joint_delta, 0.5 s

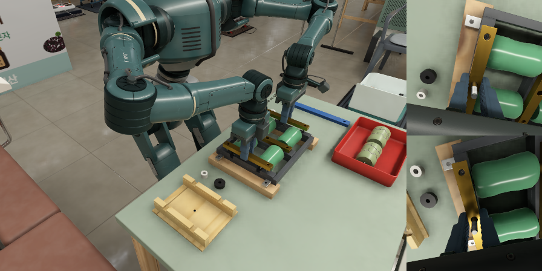R joints 88 38 -100 116 -97 81 -102, 384 -121 79, 0 0 -100, -1 100 0, 18. L joints 86 35 -98 115 -97 82 81, 384 103 80, 0 0 -100, 1 -100 0, 18. Torso joints 399. Base. Camera 672 -632 600, -52 59 -62, 75 66 -1

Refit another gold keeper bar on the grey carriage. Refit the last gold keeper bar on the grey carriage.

R484497491493481488500495 L484497490492481487499495 B500500500
